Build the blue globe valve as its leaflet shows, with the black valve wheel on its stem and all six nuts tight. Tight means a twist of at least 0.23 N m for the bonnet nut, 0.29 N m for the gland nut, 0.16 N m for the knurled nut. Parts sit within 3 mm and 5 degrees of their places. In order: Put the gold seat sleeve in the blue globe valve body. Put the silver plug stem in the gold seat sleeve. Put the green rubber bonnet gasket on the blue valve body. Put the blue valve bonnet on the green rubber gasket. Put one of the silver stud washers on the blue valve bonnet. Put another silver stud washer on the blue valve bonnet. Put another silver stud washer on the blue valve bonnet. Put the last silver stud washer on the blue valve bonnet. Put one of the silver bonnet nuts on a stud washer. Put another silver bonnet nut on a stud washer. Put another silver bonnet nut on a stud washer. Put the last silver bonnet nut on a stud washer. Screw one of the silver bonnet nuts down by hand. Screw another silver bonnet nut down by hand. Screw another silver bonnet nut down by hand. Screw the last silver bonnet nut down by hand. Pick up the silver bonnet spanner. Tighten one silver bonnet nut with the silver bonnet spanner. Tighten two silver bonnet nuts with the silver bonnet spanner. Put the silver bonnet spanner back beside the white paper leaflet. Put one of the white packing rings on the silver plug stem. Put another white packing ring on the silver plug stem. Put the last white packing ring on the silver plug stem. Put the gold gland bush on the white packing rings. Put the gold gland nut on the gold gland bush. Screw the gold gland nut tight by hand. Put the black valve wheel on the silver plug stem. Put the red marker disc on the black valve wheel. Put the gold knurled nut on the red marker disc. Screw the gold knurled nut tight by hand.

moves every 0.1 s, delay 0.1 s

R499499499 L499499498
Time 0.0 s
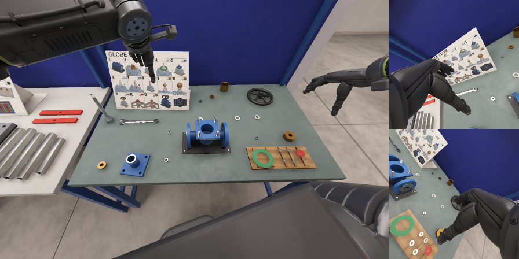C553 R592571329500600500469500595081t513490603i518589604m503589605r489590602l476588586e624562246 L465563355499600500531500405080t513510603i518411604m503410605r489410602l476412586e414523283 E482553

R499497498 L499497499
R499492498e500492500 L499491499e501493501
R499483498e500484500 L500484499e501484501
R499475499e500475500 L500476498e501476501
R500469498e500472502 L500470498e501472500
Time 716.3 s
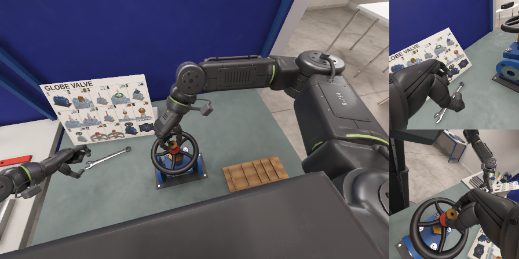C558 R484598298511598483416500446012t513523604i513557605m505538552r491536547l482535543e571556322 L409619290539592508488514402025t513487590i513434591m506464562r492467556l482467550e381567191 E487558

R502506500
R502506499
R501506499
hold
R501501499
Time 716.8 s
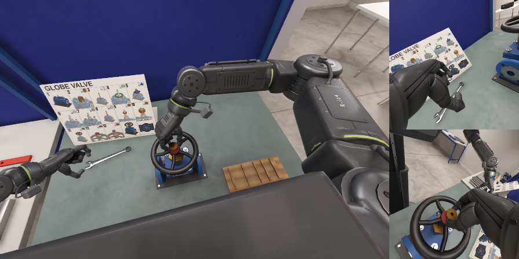C558 R483601298510598482416499446012t513523604i513557605m505538552r491536547l482535543e571558322 L409619290539592508488514402025t513487590i513434591m506464562r492467556l482467550e381567191 E487558

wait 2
Rt500505499i500495499
Rt501500500i500499500
Rt500499500i500501500
Rt500499500i500502500
Rt500498500i500503500
Rt500498500i500503500
Rt500490500i500509500m500499504r500500502l500500501
Rt500490500i500509500m500499505r500499503l501498503
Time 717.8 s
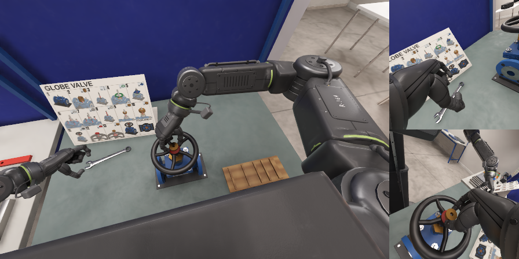C558 R484602298510598482416499446017t513519605i513560605m505538552r491536547l482535543e571559322 L409619290539592508488514402025t513487590i513434591m506464562r492467556l482467550e381567191 E487558

Rm500500505r500498506l500498504
Rm500500505l500499502
Rm500499504r500500503l500500501
Rm500499504r500500502l501500501
R502499499500500503500
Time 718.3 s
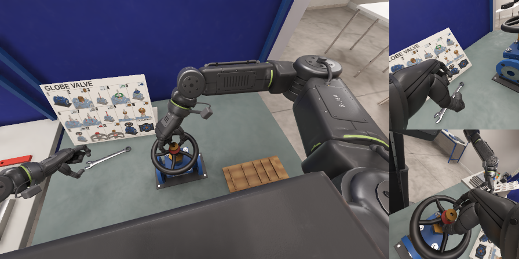C558 R484602298510598482416499446031t513510605i513569605m505537560r491534553l482533547e571559322 L409619290539592508488514402025t513487590i513434591m506464562r492467556l482467550e381567191 E487558

R503499499500501510500r500500502l500500501
R504499499500501515500l500500501
R505498499500501518500l500500501
R507500501499501516500l500500501
R511504505l500500501
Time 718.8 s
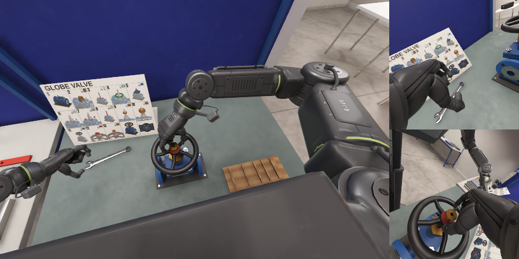C558 R484601298496598482416487447031t513509605i513569605m505536563r491534555l482533549e578562319 L409619290539592508488514402025t513487590i513434591m506464562r492467556l482467550e381567191 E487558

R511506509e514504493
R506504511l501500501e505499498
R502501510
R502500510
R505500510t499500500
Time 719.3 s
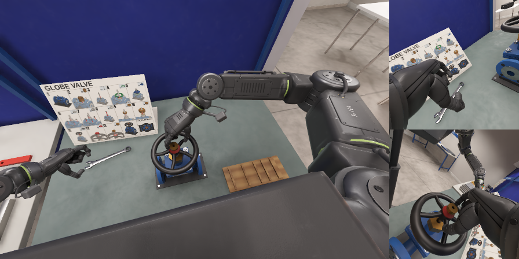C558 R486603302487597481418479447032t513509605i513571605m505536563r491534556l482533550e583564316 L409619290539592508488514402025t513487590i513434591m506464562r492467556l482467550e381567191 E487558

R508500509
R510500506i500497501
R511499503
R512499500i500494501
R513499498i501492500
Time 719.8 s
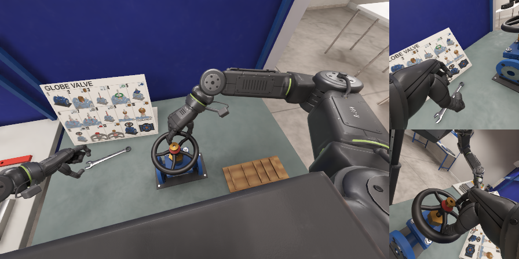C558 R489603305487597481417479448034t512509605i511574605m505536563r491534556l482533550e585564315 L409619290539592508488514402025t513487590i513434591m506464562r492467556l482467550e382567191 E487558

R513500494
R512500490i503493500
R510500485
R506500483i503498500
R501500485i502503500
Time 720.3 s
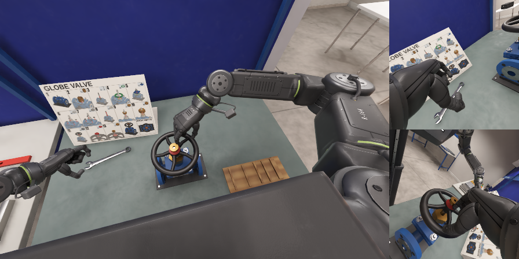C558 R493603303487597481417479448028t512509605i512563605m505536563r491534556l482533550e589564312 L409619289539592508488514402025t513487590i513434591m506464562r492467556l482467550e381567190 E487558

R496500488i501505500
R493500491i500507500
R491500493i500508500
R490500495i499511501
R488500497i499512501
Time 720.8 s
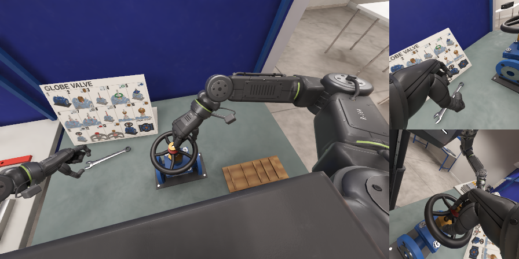C558 R491603299487597481418479447027t512509605i515561605m505536563r491534556l482533550e588565313 L409619290539592508488514402025t513487590i513434591m506464562r492467556l482467550e381567191 E487558

R487499501i499511500
R488499505
R492499507i497502499
R496500508i498497500
R499500508i499495500
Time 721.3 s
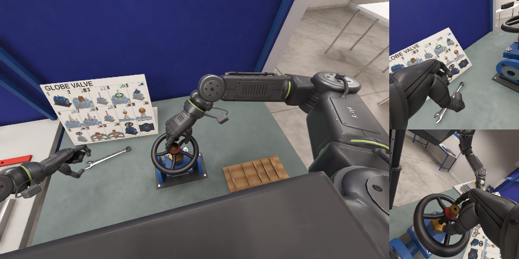C558 R487603300488597481417479447034t512509605i514575605m505536563r491534556l482533550e584565316 L409619290539592508488514402025t513487590i513434591m506464562r492467556l482467550e381567191 E487558

R502500509e499498501
R504499509e502497500
R507499509i500497500e504497499
R510500507i500496500
R512500504i500496500
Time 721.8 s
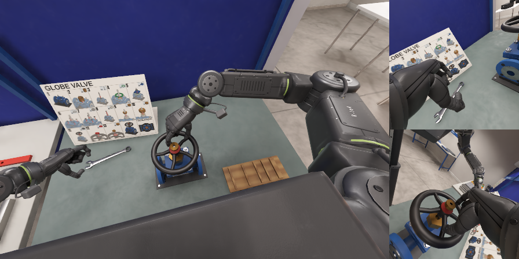C558 R487603304488597481417479447033t512509605i512572605m505536563r491534556l482533550e584565316 L409619290539592508488514402025t513487590i513434591m506464562r492467556l482467550e381567191 E487558

R513500500i501495501
R513499497
R512500494i503494501
R511500490i503494500
R509500485
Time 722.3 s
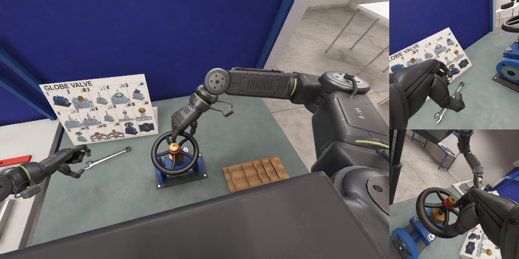C558 R491602305487597481417479448032t512509605i510571606m505536563r491534556l482533550e588564313 L410619290539592508488514402025t513487590i513434591m506464562r492467556l482467550e382567190 E487558

R506500483i503499500
R501500485i502503500
R497500488i502506500
R493500490i501508500
R491500491i500510501
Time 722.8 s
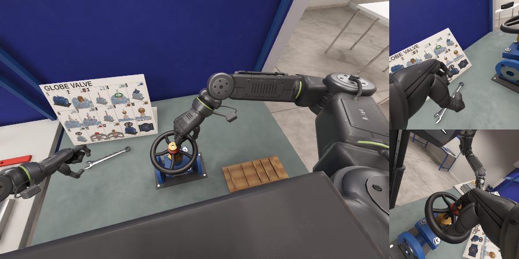C558 R493603301487597481417479448027t512509605i514562605m505536563r491534556l482533550e589564313 L409618290539592508488514402025t513487590i513434591m506464562r492467556l482467550e381567191 E487558

R490500494i500511501
R488500497i498512500
R487500501i498509499
R489500504i497507499
R492500506
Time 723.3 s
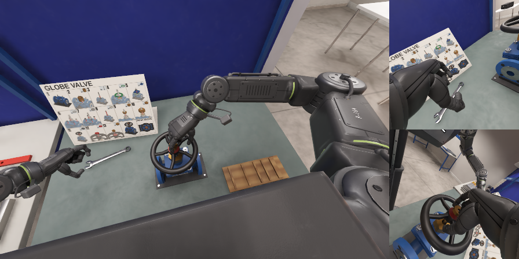C558 R489603299488597481418479447033t512509605i515573605m505536563r491534556l482533550e585565315 L409619290539592508488514402025t513487590i513434591m506464562r492467556l482467550e381567192 E487558

R496499508i499497500
R499499509i499495500
R501499509i500495500
R504500509e501497500
R507500509i500496501
